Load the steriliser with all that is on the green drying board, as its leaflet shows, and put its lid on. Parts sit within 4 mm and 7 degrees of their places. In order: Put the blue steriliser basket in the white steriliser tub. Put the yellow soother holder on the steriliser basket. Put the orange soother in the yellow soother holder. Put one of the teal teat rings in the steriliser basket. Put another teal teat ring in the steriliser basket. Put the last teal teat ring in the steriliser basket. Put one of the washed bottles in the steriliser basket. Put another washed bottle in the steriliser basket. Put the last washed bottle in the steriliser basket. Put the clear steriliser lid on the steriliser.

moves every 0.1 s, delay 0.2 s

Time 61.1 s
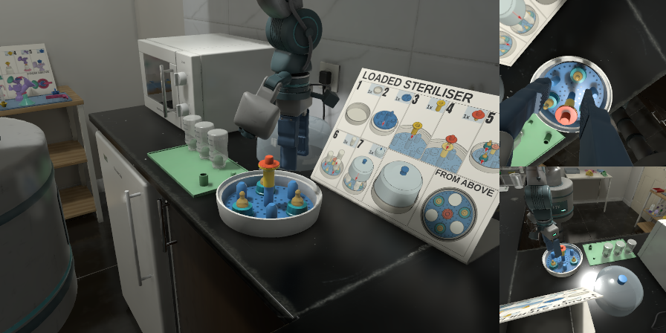C525 R517585433501600500456500410052e463445405

R468481540500500501516
R466485542
R466489543
R466492543
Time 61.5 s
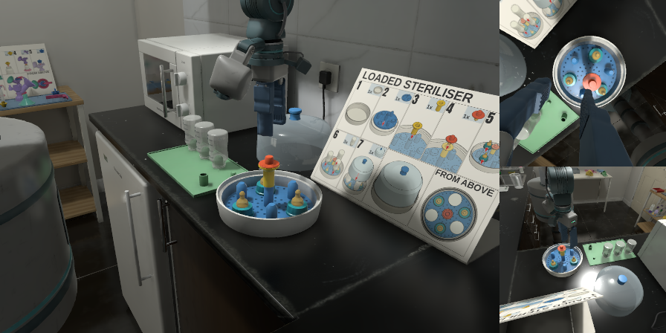C525 R505576450500600499456500410054e453440412

R466496543
R466500543
R467504543
R467507543
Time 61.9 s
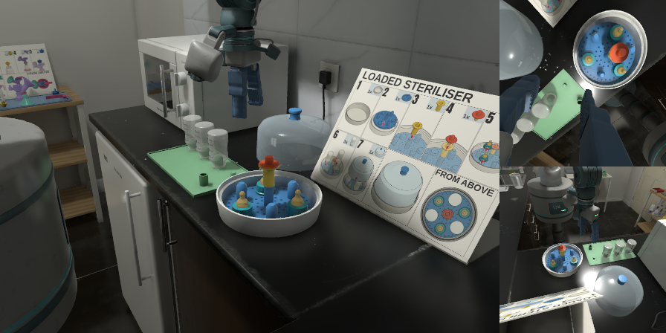C525 R491573468500600499456499410068e445441421

R469512539
R473518534
R482524523
R491528510
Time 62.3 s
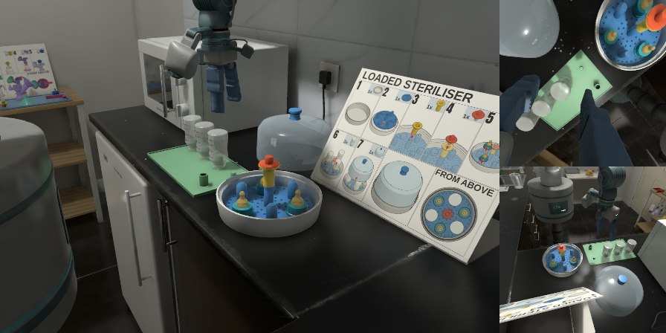C525 R478578486500600499456499410068e440447432

R498524501
R500514498
R500504498
hold
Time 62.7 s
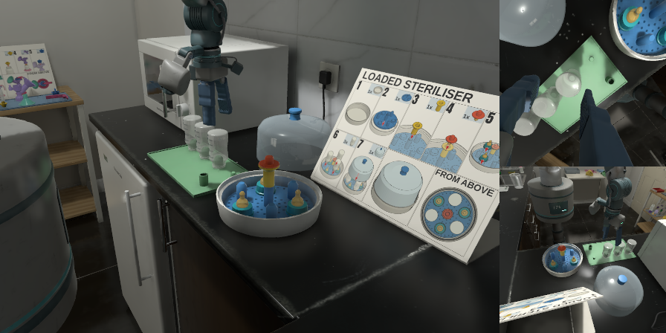C525 R475589491500600499456499410068e441453437

hold
hold
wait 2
R501499498
R501499497
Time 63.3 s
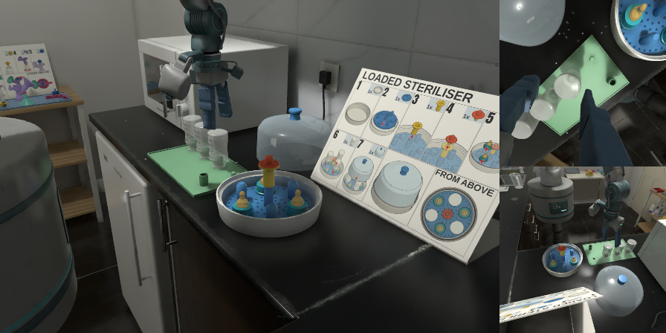C525 R475589491500600500456500410068e441453437

hold
hold
hold
R500506499
R501514499
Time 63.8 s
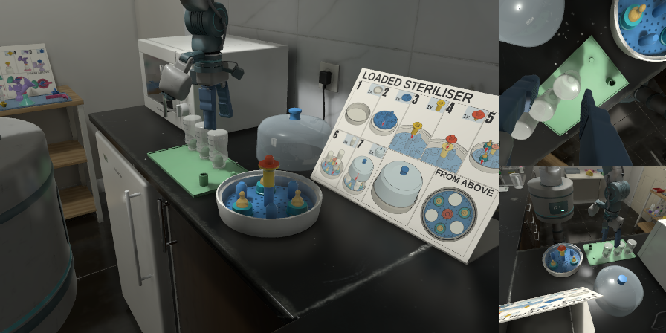C525 R475589490500600500456500410068e441453436

R501520500
R501520502
R501515503
R501510503
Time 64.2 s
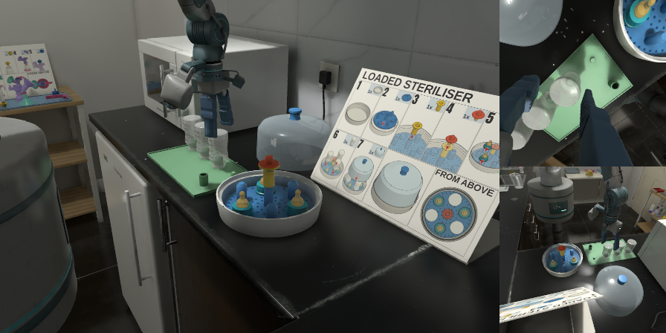C525 R476597491500600500456499410068e443458439

R501505501
R501502500
R500500499
hold
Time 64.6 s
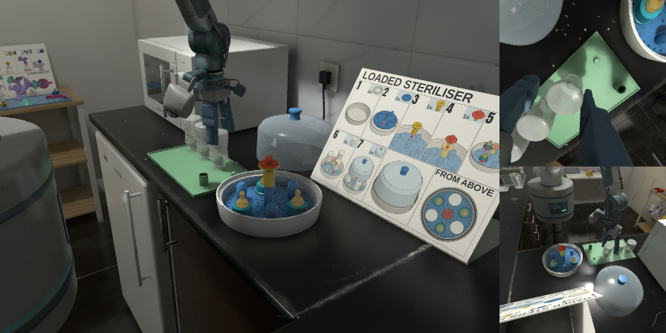C525 R476600492500600500456499410068e444461441

R500499498501500500471
hold
hold
hold
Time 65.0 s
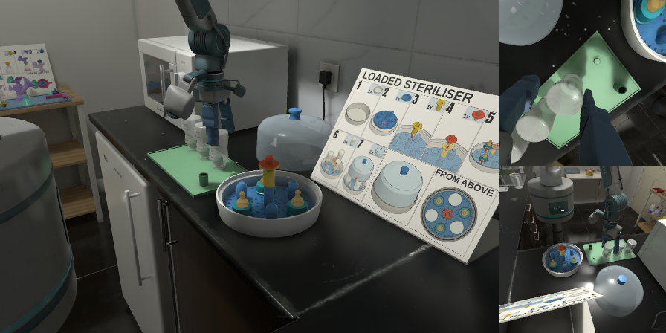C525 R476600492500600500456500410068e444461441

hold
hold
R499499499
hold
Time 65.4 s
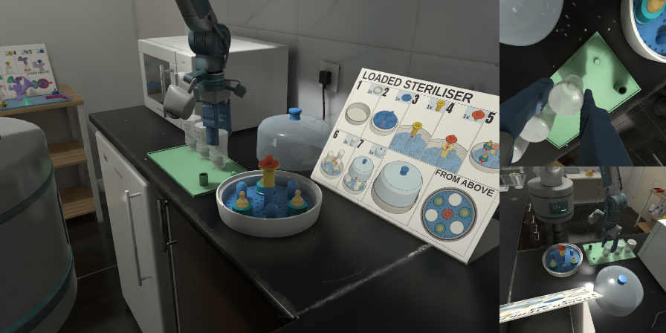C525 R476600492500600500456500410048e444461441

hold
hold
R500487499
R500474498
R501459495
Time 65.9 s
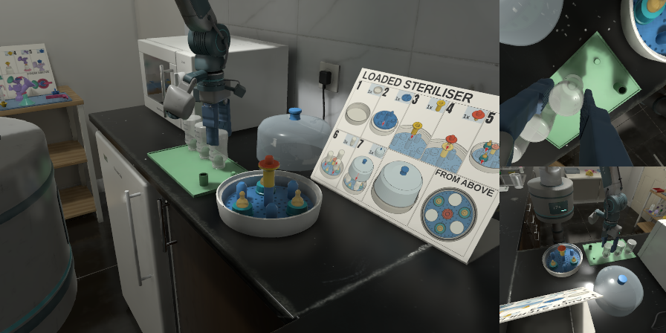C525 R476599492500600500456500410048e444460440

R503453490
R508453480499501500500
R512458469499503500500
R516465461500506500500
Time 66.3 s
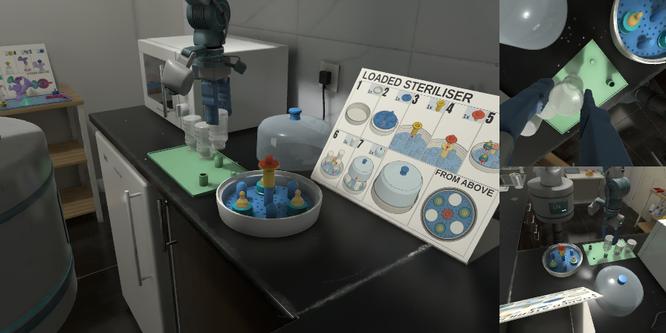C525 R478581488500600500455500410048e441448432

R518471457500508500500
R519477454499509500500
R520480452499510500500
R520483451499511500500
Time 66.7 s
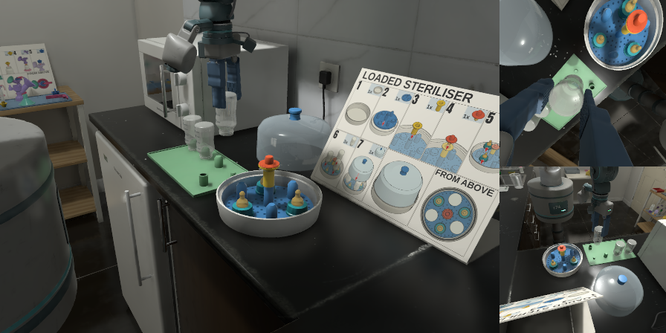C525 R485569471500600501446501416048e441436419

R520485451499511500500
R520488451499510500500
R520492450499510500500
R520497450499511500500
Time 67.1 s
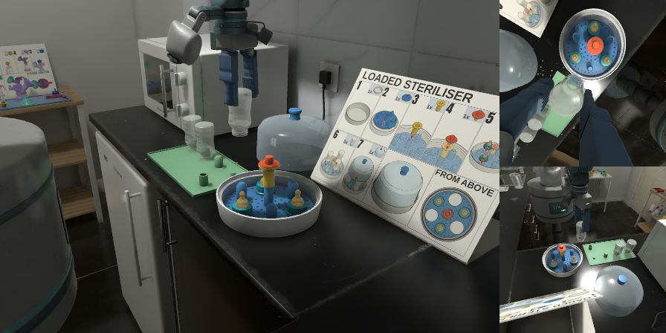C525 R493563451500600501434501425048e443430407

R520502450499511500500
R520511452499510499500
R518520456499510499500
R514532466499509500500
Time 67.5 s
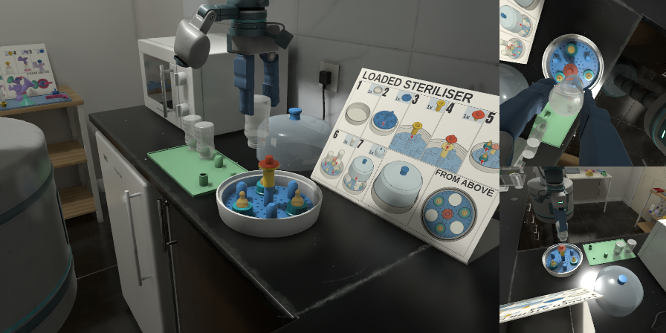C525 R502564431500600501424500436048e448428397

R509540476500508500500
R504540488
R500532496
R497519500
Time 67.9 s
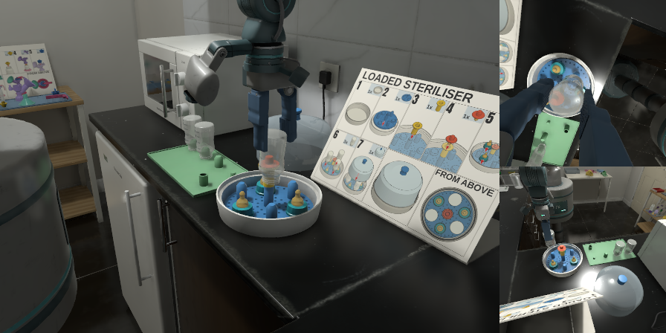C525 R507580420499600501417500444048e459436396

R497509500
hold
hold
hold
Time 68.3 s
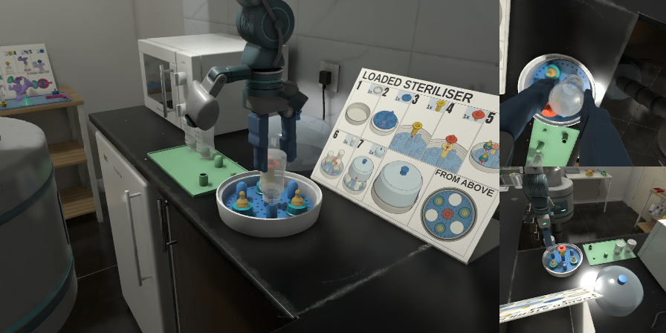C525 R507585420500600500417500444048e462439397

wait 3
R498499501
R497499502
hold
hold
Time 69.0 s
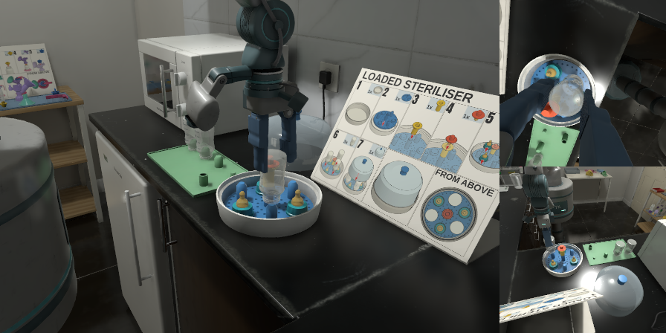C525 R507585420500600500417500444048e462439397

hold
R500511500
R501522500
R500527500
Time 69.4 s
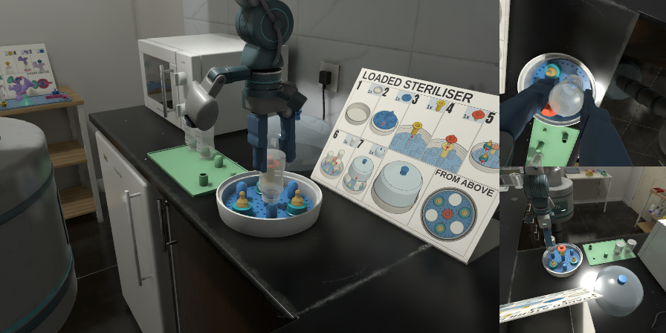C525 R506586420500600500417500444048e463440398

R499522500
R498515500
R499509500
hold
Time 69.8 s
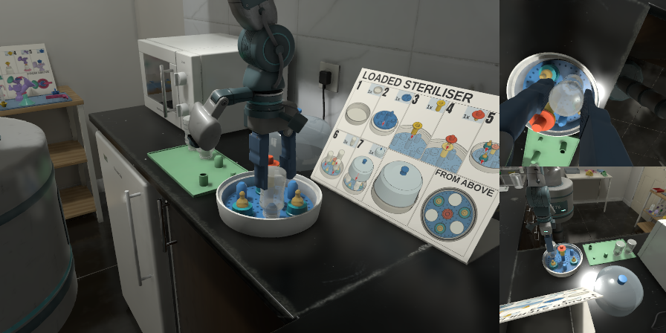C525 R507596420500600500417500444048e468447400

R499500500
hold
hold
R499499500
hold
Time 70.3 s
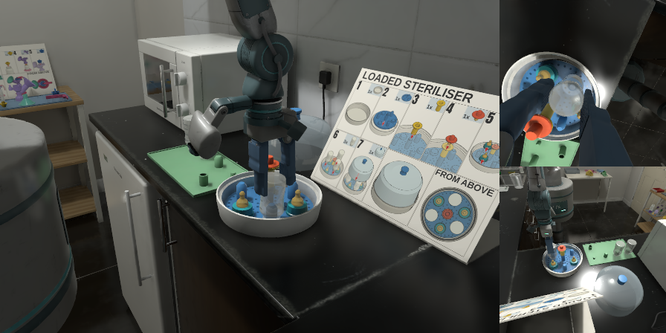C525 R507598420500600500417500444048e468448401

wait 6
R498499500500500500511
hold
hold
hold
R499496500
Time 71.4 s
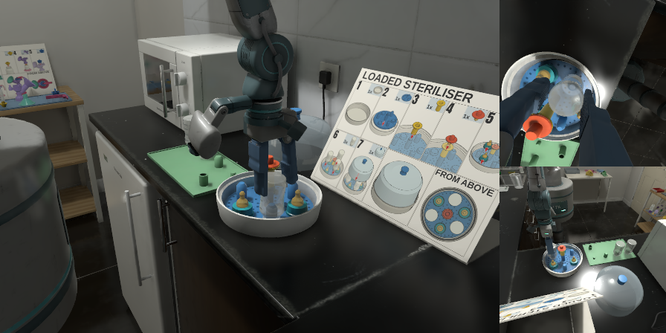C525 R507598420500600500417500444059e468448401

R498486499
R497475499
R495466502
R492466510
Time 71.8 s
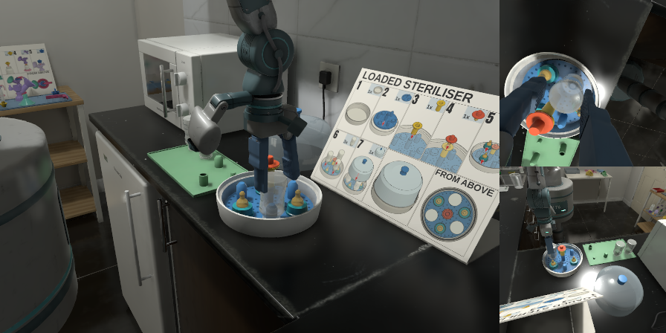C525 R507593420500600500417500444059e466444399

R486475525
R479487539
R475496548
R473499550500500500509
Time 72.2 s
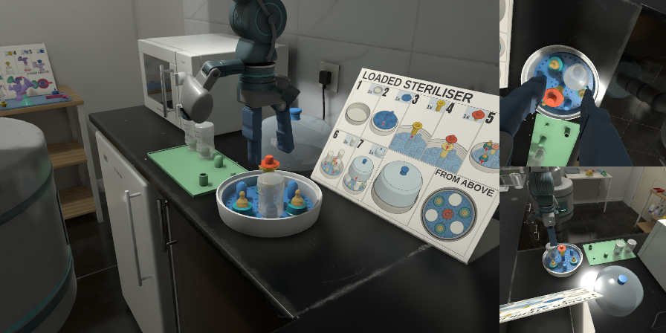C525 R502583429500600500417500444059e457438402

R473500550
R473500549
R473501549
R473501549
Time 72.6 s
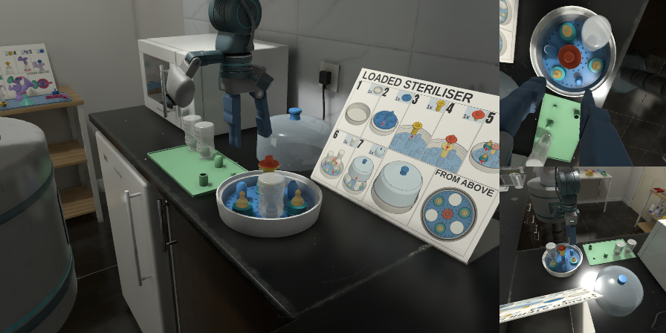C525 R491583451500600500417500444067e451440414

R473500550
R474500550501500500500
R474500549
R474500549
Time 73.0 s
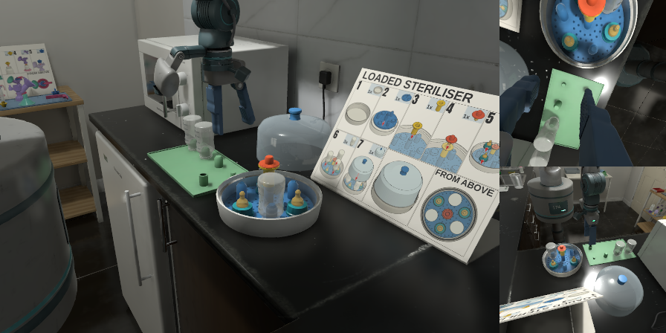C525 R480584472500600499417500444068e444444426

R474500549
R474500549
R474501548
R476503544
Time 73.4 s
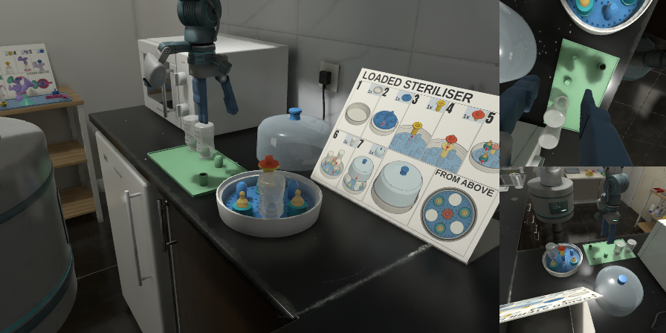C525 R470584493500600499417500444068e437450436

R482508534501500500500
R489512521
R496510508
R499504501
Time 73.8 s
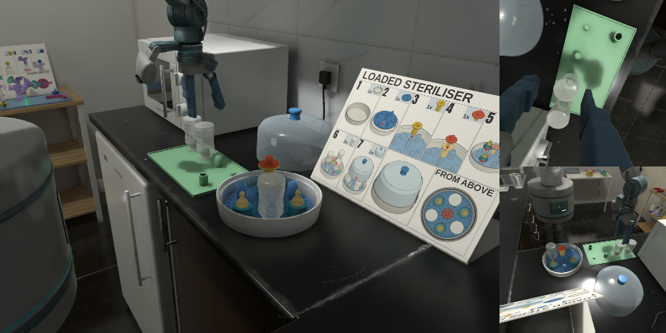C525 R462588508500600499417500444068e432458445

R500500498
hold
hold
hold
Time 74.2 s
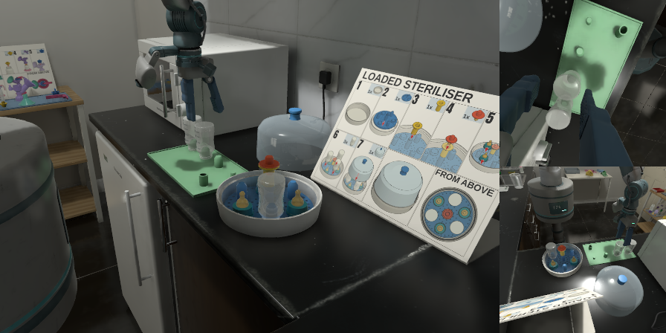C525 R461589509500600500417500444068e433459445

hold
hold
R502498497
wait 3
R499506499
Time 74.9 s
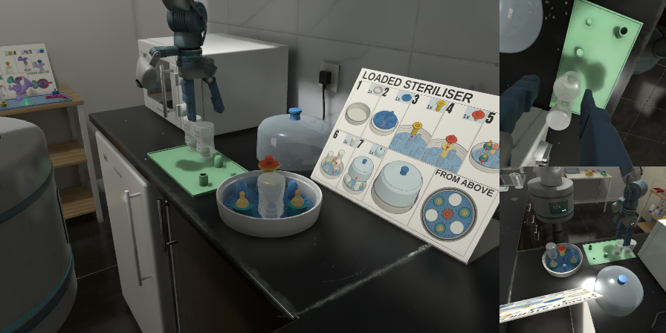C525 R462589508500600500417500444068e433459445

R500514500
R501520500
R502520500
R503516501
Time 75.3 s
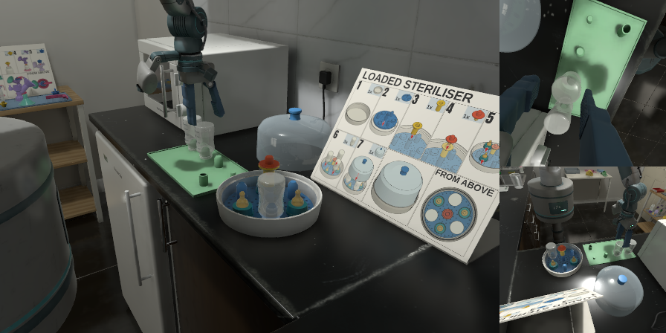C525 R462595509500600500417500444068e434462447

R504510501
R503505500
R501502499
hold
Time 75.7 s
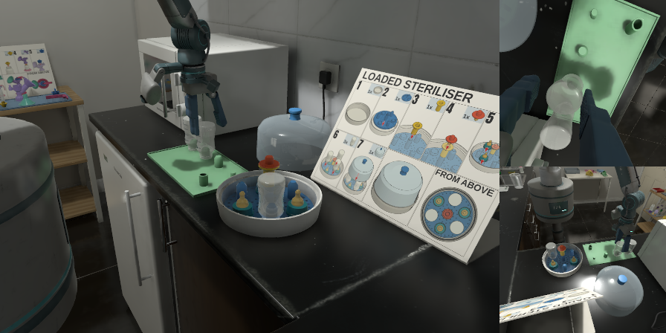C525 R464600510500600500417500444068e435467449

hold
R500498499500500500471
hold
R500499498
hold
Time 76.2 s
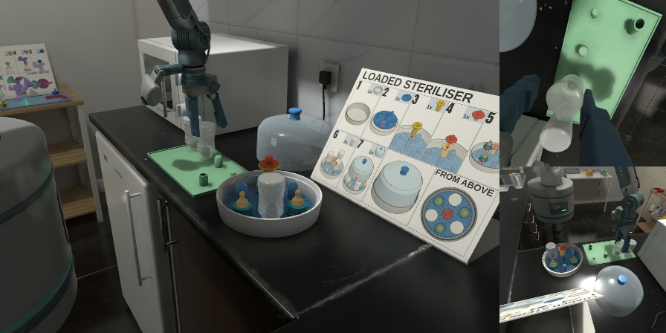C525 R464600510500600500417500444068e435467449

hold
hold
hold
hold
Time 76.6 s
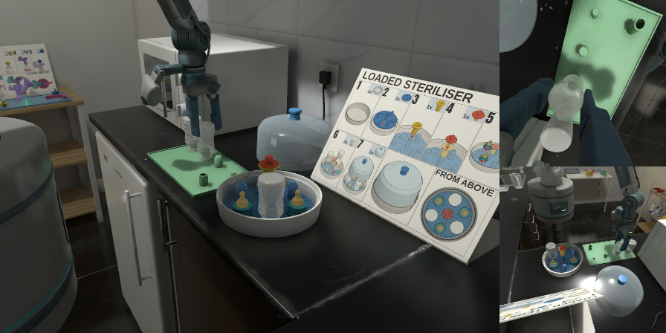C525 R464601510500600500417500444048e435467449

R499488498
R499475498
R501464498
R502463493
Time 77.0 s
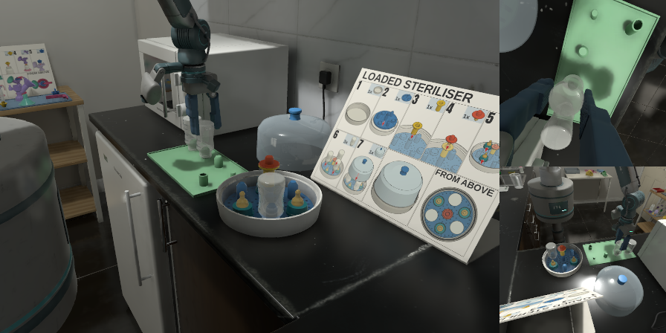C525 R463596510500600500417500444048e434464448

R508470479500501500500
R515480465
R520490454500503500500
R521495451499504500500
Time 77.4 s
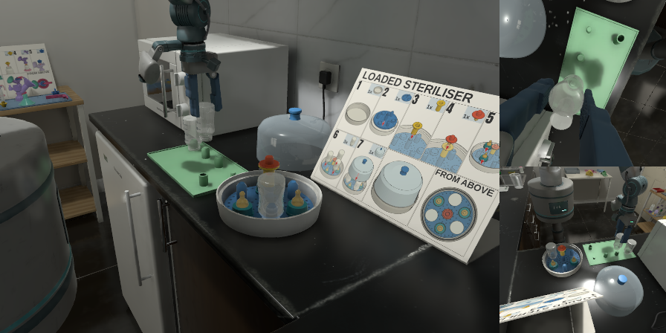C525 R467584502501600501416501445048e435453440

R520498449499504500500
R520498450499504500500
R520498449500504500500
R521498449500504500500
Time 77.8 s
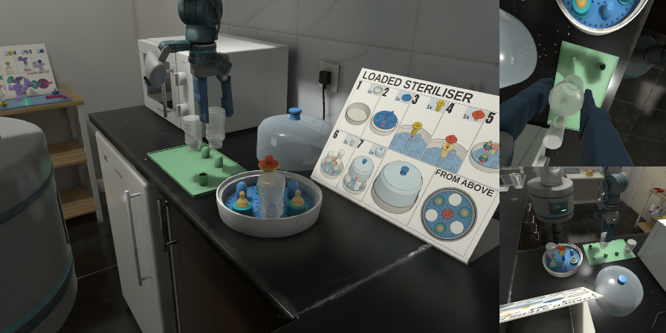C525 R475583482500600500413500450048e440446430

R521497449499505500500
R520496450499505500500
R520496451499504500500
R519498454499504500500
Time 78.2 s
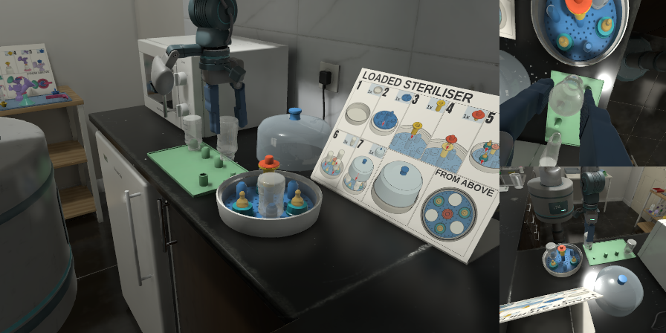C525 R484583461500600500410500456048e446440420

R514503464
R509507476500502499500
R504507488
R500505496
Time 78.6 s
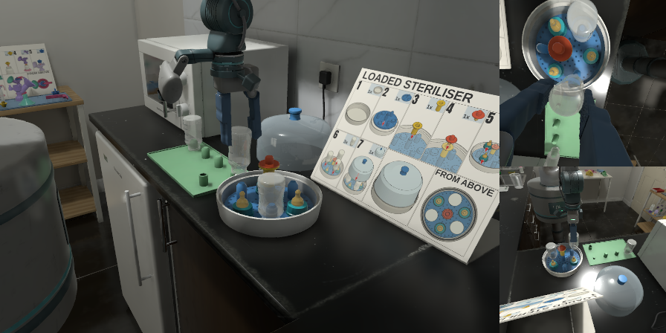C525 R490584446500600501409500459048e451439412

R499502500499500500500
hold
hold
hold
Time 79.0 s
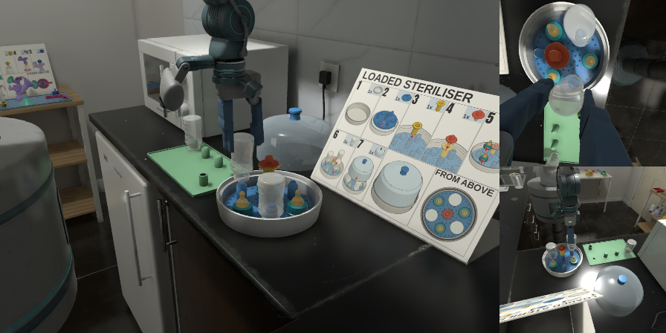C525 R491586445500600500408500460048e452440413

hold
hold
R498499500
hold
R498499500
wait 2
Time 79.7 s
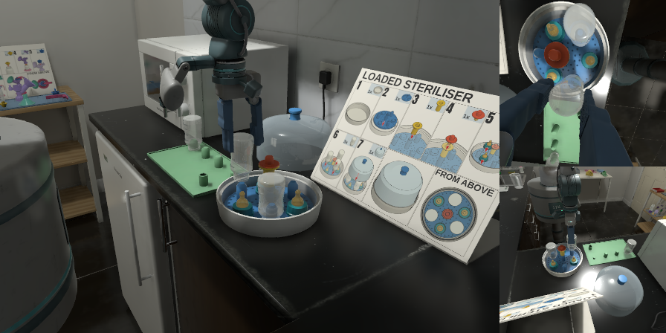C525 R490586445500600500408500460048e452440413

R500510498
R500522497
R500526498
R500522499
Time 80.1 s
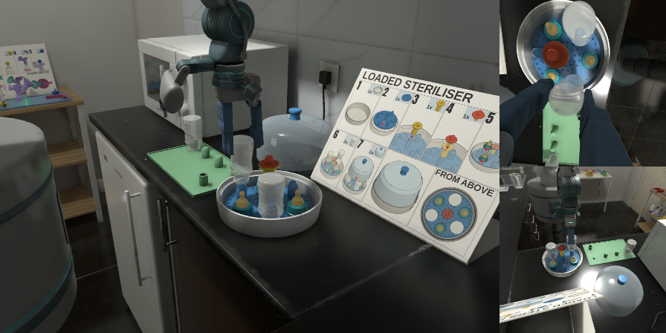C525 R490590445500600500408500460048e454443414

R499515499
R499509499
R499503500
hold
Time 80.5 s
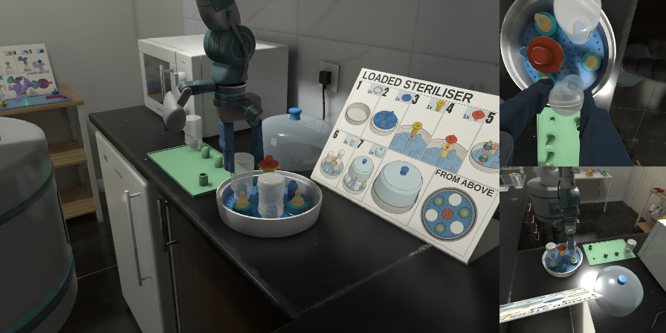C525 R491598444500600500408500460048e458448417

hold
hold
R499499500500500500511
hold
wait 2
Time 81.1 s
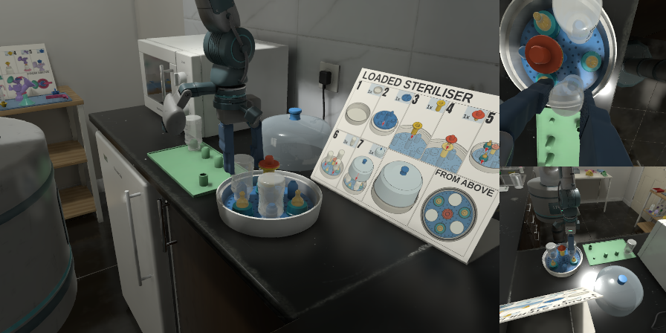C525 R491598445500600500408500460048e458448417

R500499499
hold
R499492499
R497479499
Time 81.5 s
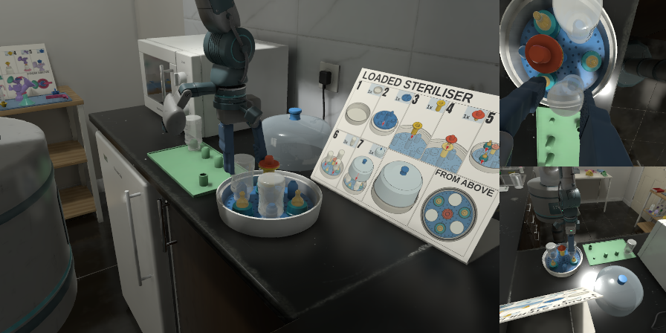C525 R491598445500600500408500460059e458448417

R496467500
R495461502
R491465513
R484477530
